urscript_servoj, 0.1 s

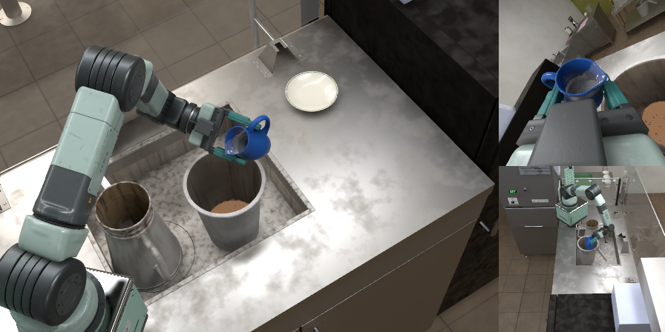R joints 8 60 9 97 96 -89 15, 466 -257 206, -14 -97 -20, -76 24 -60, 72. Camera -336 -557 1385, 52 20 -83, 25 -97 -8
servoj([0.1425, 1.0471, 0.1636, 1.6916, 1.6754, -1.5454, 0.2631])
rq_move(59)

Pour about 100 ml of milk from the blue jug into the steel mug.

servoj([0.1420, 1.0501, 0.1606, 1.6820, 1.6554, -1.5356, 0.2304])
rq_move(114)
